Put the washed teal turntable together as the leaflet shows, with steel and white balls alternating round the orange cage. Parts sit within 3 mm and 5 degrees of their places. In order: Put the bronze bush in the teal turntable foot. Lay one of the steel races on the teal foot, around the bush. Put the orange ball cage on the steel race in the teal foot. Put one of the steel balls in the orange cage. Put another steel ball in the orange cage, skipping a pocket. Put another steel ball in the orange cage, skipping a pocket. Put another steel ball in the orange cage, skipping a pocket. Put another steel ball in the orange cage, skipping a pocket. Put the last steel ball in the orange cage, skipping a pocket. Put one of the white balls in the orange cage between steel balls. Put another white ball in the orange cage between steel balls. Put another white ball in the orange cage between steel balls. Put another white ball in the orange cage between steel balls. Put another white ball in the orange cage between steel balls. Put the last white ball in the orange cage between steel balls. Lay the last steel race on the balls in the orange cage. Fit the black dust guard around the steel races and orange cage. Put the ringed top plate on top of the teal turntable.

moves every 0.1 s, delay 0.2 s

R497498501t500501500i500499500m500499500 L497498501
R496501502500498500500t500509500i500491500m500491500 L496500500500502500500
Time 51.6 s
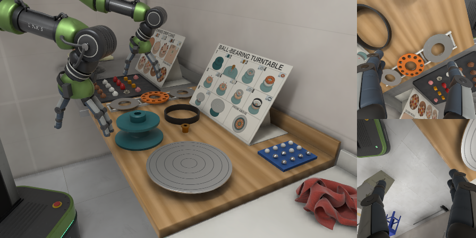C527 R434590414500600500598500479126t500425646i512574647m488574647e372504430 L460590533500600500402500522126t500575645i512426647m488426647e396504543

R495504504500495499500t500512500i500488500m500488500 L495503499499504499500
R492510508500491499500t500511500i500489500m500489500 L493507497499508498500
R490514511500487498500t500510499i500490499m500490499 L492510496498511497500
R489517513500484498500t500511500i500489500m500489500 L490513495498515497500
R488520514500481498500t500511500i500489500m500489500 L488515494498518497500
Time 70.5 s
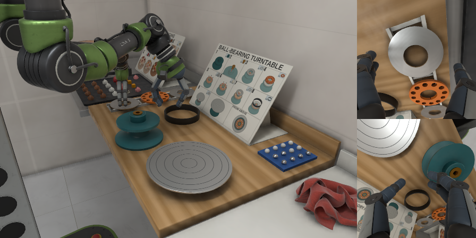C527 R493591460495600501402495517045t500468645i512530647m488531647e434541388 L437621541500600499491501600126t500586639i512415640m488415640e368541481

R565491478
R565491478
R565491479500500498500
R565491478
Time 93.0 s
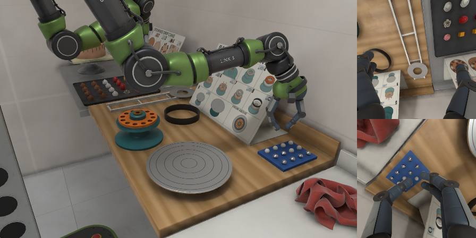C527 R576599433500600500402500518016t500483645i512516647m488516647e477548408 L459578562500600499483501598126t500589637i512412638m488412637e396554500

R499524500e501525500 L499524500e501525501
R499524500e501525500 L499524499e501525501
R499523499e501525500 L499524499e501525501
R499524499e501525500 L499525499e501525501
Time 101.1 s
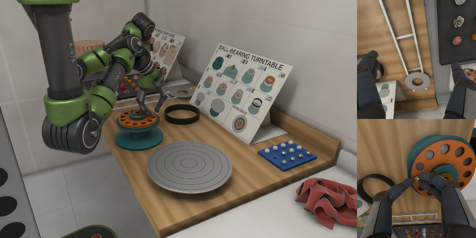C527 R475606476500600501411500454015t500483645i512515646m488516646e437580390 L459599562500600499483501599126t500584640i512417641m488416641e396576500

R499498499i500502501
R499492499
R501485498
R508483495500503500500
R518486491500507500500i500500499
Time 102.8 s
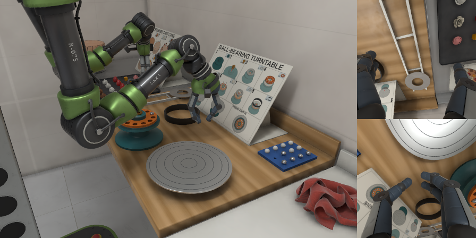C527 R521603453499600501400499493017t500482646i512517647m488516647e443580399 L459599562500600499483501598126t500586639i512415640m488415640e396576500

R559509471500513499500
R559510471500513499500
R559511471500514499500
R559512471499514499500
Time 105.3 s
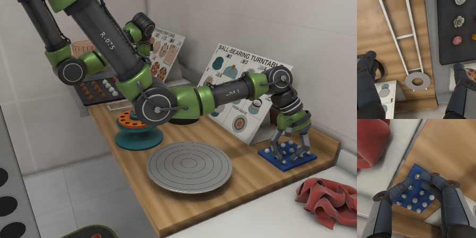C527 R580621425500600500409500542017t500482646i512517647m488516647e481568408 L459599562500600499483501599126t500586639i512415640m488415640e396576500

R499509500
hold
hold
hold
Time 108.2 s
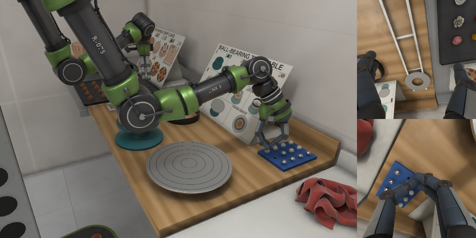C527 R569615431500600500406500535000t500492644i512507646m488507646e471573407 L459599562500600499483501599126t500586639i512415640m488415640e396576500

R525508485500505500500
R515512491500504499500
R506512496500502499500
R501508499
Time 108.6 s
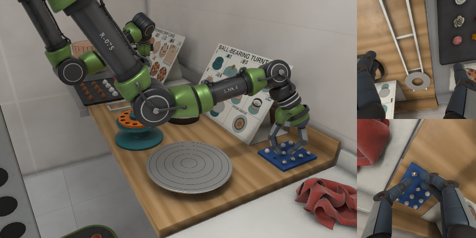C527 R579617426499600500409499541015t500483645i512516647m488515647e480569408 L460599562500600499483501599126t500586639i512415640m488415640e396576500

R499503500
hold
hold
hold
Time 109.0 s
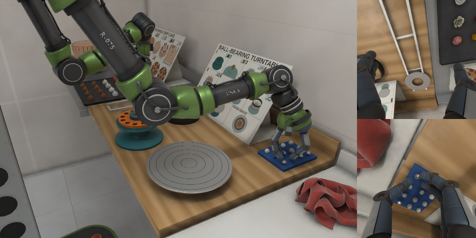C527 R580620425500600500409500542015t500483645i512516647m488516647e481568408 L459599562500600499483501599126t500586639i512415640m488415640e396576500

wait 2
R499505500
R499511500
R498515501
R498514501
R498509500
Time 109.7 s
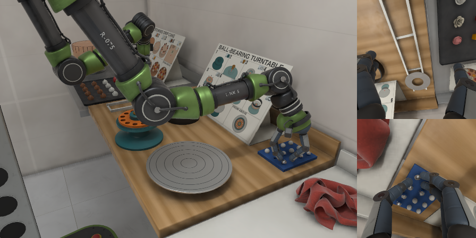C527 R580621425500600500409500542015t500483645i512516647m488516647e481568408 L459599562500600499483501599126t500586639i512415640m488415640e396576500

hold
hold
Rt500504500i500496500m500496500
Ri500495500m500495500
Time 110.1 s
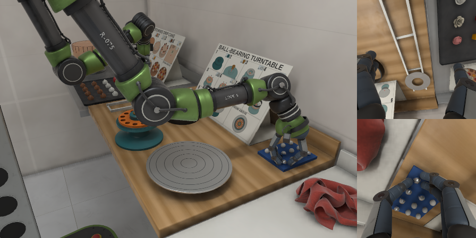C527 R580625426500600500409500542015t500483645i512516647m488516647e481568408 L459599562500600499483501599126t500586639i512415640m488415640e396576500

Rt500504500i500495500m500495500
Rt500499500i500495500m500495500
R499501500t500499500i500495500m500495500
Rt500501500i500499500m500499500
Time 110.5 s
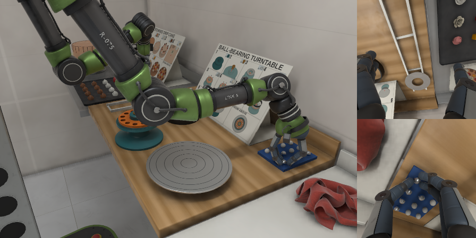C527 R580625426500600500409500542009t500486645i512512647m488512647e481568408 L459599562500600499483501599126t500586639i512415640m488415640e396576500

Rt500505498i500498499m500499499
Rt500509497i500497498m500497498
R499500499t500510496i500494497m500495497
R499493499t500508497
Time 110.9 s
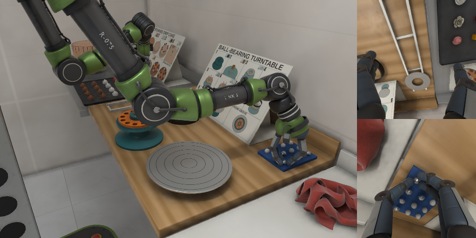C527 R580625426500600500409500542007t500486645i512510647m488510647e481568408 L459599562500600499483501599126t500586639i512415640m488415640e396576500

R498485500m500495498
R491479504500498500500
R481479509500495500500
R466480516500492500500
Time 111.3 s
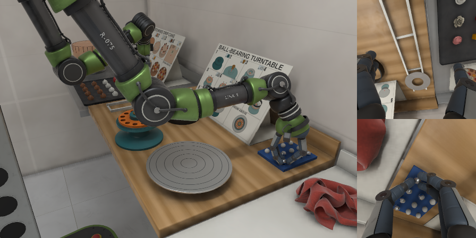C527 R580623426500600500409500542005t500488645i512510646m488509646e481569408 L459599562500600499483501599126t500586639i512415640m488415640e396576500

R454482522500491500500
R446483526500491500500
R442484527500491500500
R441485528500491501500
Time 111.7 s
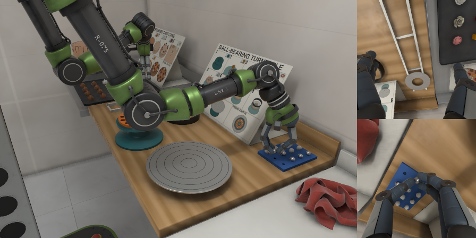C527 R570616430500600500406500535004t500488645i512510646m488509646e473572407 L459599562500600499483501598126t500586639i512415640m488415640e396576500

R441486528500491501500
R441487529500492501500
R441488529500492501500
R441488529500492501500
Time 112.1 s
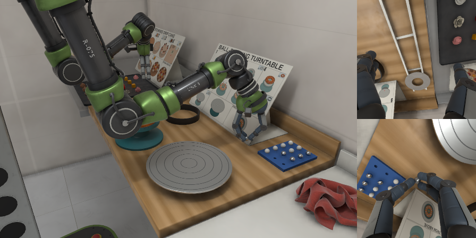C527 R550611440501600500403501525004t500488645i512510646m488509646e458577405 L459599562500600499483501598126t500586639i512415640m488415640e396576500

R441489528500492501500
R441489528500492501500
R441490529500492501500
R441490529501492501500
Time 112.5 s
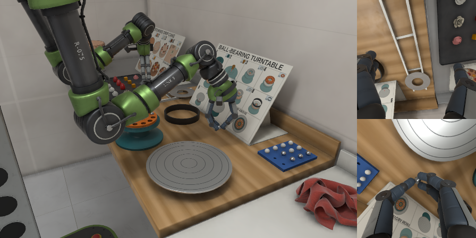C527 R529607451501600500401501515004t500488645i512510646m488509646e447579402 L459599562500600499483501598126t500586639i512415640m488415640e396576500

R441490529501491501500
R440490529501491501500
R440491529500491500500
R440492529500492501500
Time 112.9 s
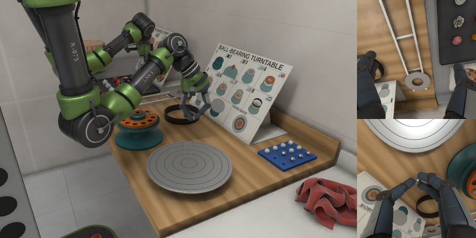C527 R509603461500600500400500505004t500488645i512510646m488509646e441580399 L459599562500600499483501599126t500586639i512415640m488415640e396576500

R440493529500492501500
R441493529500491501500
R441494529500491501500
R445497527500491501500
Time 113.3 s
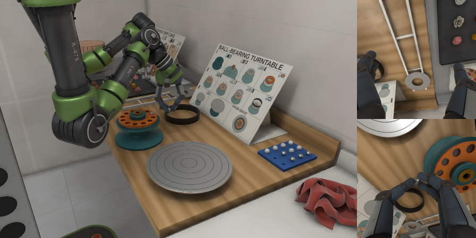C527 R488600471501600500400501495004t500488645i512510646m488509646e439580397 L459599562500600499483501598126t500586639i512415640m488415640e396576500

R451501524501491501500
R465505517501493501500
R479509510500495501500
R491507504500497501500
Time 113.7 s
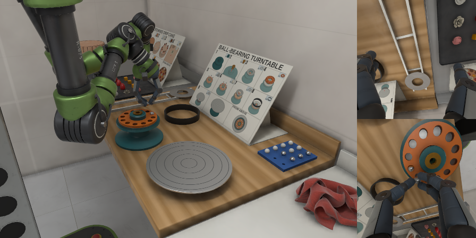C527 R468599480501600500401501483004t500488645i512510646m488509646e439580400 L459599562500600499483501599126t500586639i512415640m488415640e396576500

R497504501i500493497m500496499
hold
hold
hold
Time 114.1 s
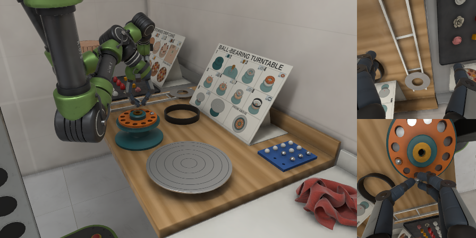C527 R463601483500600500402500479004t500488645i512510646m488509646e438580401 L459599562500600499483501599126t500586639i512415640m488415640e396576500

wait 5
R500500499
hold
hold
R500504498
R500508498
R500510498
